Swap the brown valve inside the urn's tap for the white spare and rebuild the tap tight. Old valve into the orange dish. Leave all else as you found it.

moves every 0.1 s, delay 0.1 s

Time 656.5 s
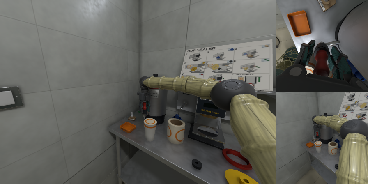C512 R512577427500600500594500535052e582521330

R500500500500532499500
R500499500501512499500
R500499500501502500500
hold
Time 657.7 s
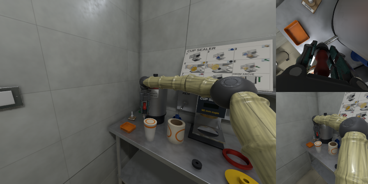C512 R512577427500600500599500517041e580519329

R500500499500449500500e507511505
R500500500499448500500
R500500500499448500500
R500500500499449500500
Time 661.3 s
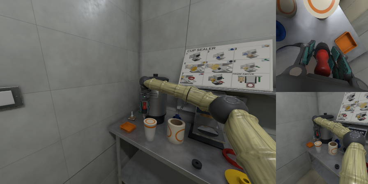C512 R512576427500600500401500517052e589539337

R500499500500551500500
R500499500500551500500
R500499500500551500500
R499500500500551500500
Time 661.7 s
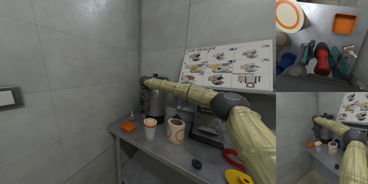C512 R512576427500600500441500581052e588535336

R499500500500550500500
R500500499500550500500
R500500499500551499500
R500500500500551499500
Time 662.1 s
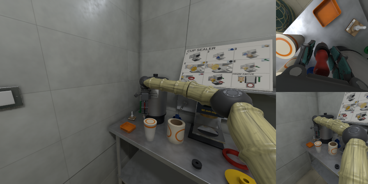C512 R512576427500600500513500599052e586530334

R500499500501551500500
R500499500501551500500
R500499500500551500500
R499500500500551500500
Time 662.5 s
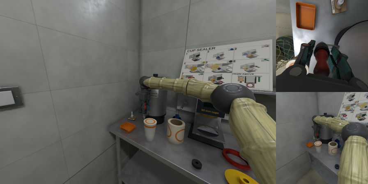C512 R512576427500600500578500563052e584525332

R500500500500551500500e492485493
R501499499500545500500
R500499499500526500500
hold
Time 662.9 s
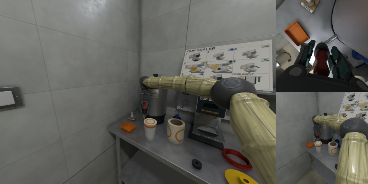C512 R512576427500600500600500500052e581520329

hold
hold
R499500500500500500482
hold
R500500500
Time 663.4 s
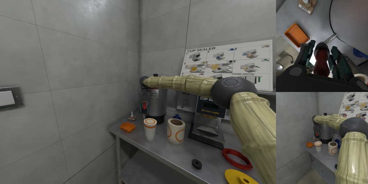C512 R512576427500600500600500497051e581519329

hold
R500499500500493500500
R500499500500475500492
R500499500500457500500
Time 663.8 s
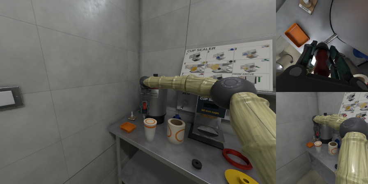C512 R512576427500600500600500501041e581519329

R500499500500450500500
R500498500500450500500
R500498500500449500500
R500498500500449500500
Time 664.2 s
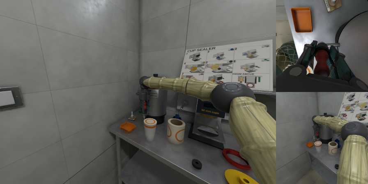C512 R512576427500600500577500564040e584525331

R500498500500449501500
R500498500500448501500
R500497500500449500500
R500497500500449500500
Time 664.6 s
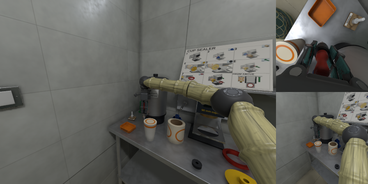C512 R512576427500600500511500599040e586530334

R500497500500449500500
R500497500500449500500
R500497500499449500500
R500496500499449500500
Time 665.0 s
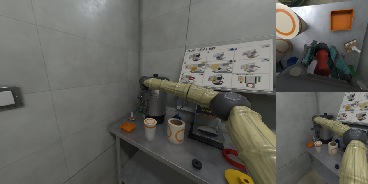C512 R512576427500600501439500579040e588535336

R500496500499449500500
R500496500500449500500
R500496500500449500500
R500496500500449500500
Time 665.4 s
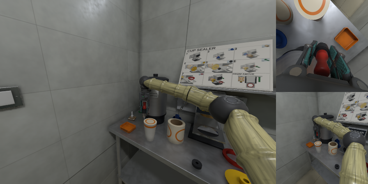C512 R512576427500600500401500515040e589539337

R500495500500449500500
R500495500500455500500
R499496500500474500500
R499500500500492500500
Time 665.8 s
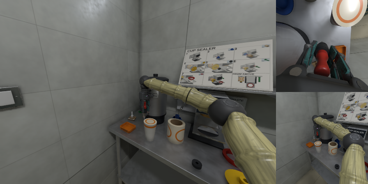C512 R512575427500600500416500445040e589542339

hold
hold
hold
R499491500500501500500
R500482500500503500500
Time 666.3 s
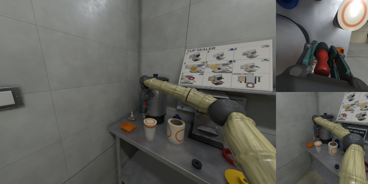C512 R512575427500600500420500440040e589543339

R499474499500510500500
R500474498500518500500
R506481491500524499500
R514489482500529499500
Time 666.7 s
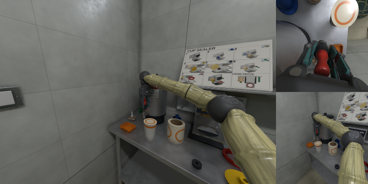C512 R512566427500600500412500452040e587538338

R522499478500536500500
R527506478500541501500
R528514482500544501500
R527518487499545500500e529495484
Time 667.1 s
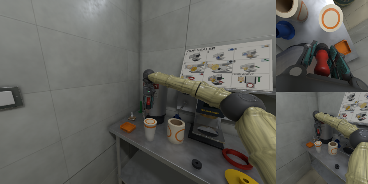C512 R520564419500600501400500502040e599534332

R525521492499545500500
R522523495500545500500
R520526499500545500500
R519527501500545500500
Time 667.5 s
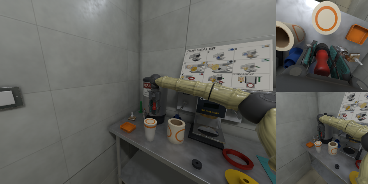C512 R531573415500600500423500563040e610533326

R516529502500544500500
R515530502500544500500
R512534502500545500500
R509537503500544500500
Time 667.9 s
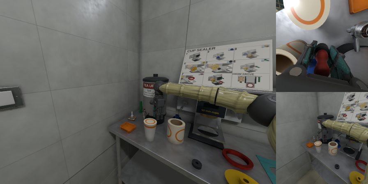C512 R538586415500600500479500598040e615534323

R505538501500541500500
R502537499501536500500
R500531498501527499500
R500523499500519500500
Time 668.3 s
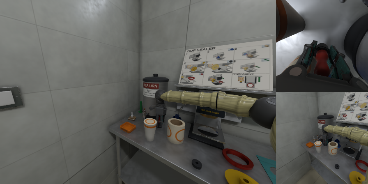C512 R541603416500600500539500592040e617536323

R500516500500510500500
R500511500500504500500
R499505499
R499501499
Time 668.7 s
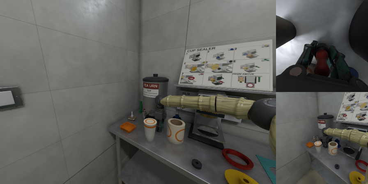C512 R541611416500600500555500584040e617537324

R500500500
hold
hold
hold
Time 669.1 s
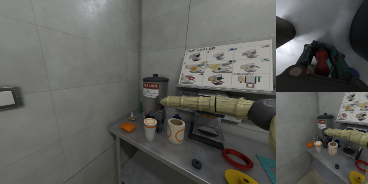C512 R541611416500600500555500584040e617538324

hold
hold
R500499500500500500514
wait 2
R499500499
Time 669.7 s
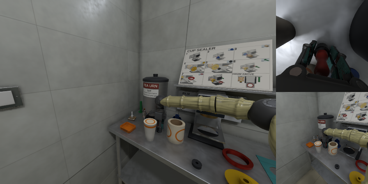C512 R541611416500600500555500584054e617538324

R499494499
R500482500
R500466500500504500500
R499454500500510500500
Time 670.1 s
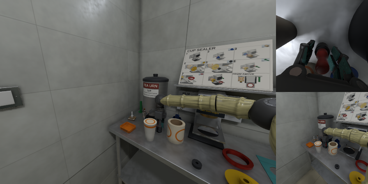C512 R541608416500600500555500584055e617536323

R496449501504515501500
R491450504510517503500
R485452506515519505500
R479455507519520507500
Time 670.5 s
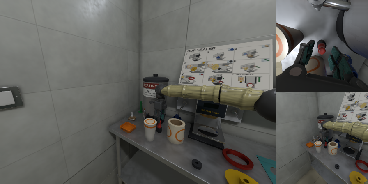C512 R539587417498600507570496571055e615526319

R472459508521521509500
R466463509521520511500
R463469512520518512500
R462477515518516512500
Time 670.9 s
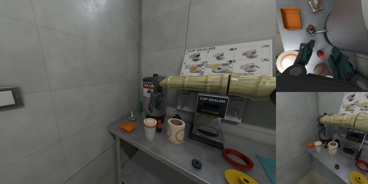C512 R528569420493593537589490544055e614514311

R465483517515513511500
R471487518511509509500
R481496515507506506500
R492506508503503504500
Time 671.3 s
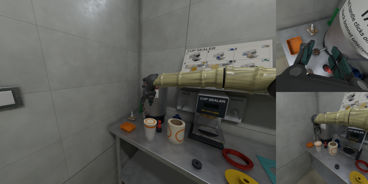C512 R514561427488581557597497524055e606508310

R498509503501501502500
R500506500
R499502500
hold
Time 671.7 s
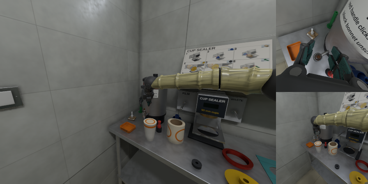C512 R511563429487579560598500520055e605509311

hold
hold
R499512500500500500477
R498523500
R499525500
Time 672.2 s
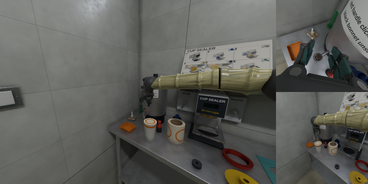C512 R511565429487579560598500521053e605509312

R499518500
R499509499
R499504500
hold
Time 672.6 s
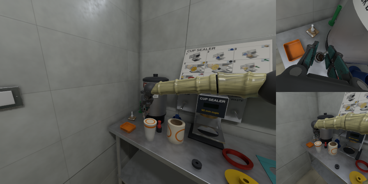C512 R511573429487579560598500521032e605511313

hold
R500499500500500500483
hold
hold
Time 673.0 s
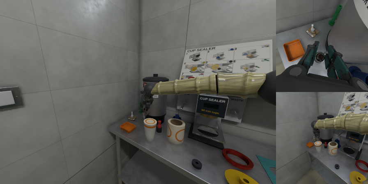C512 R511573429487579560598500521022e605511313

hold
R500499499
R500492499
R499483500
R499474500
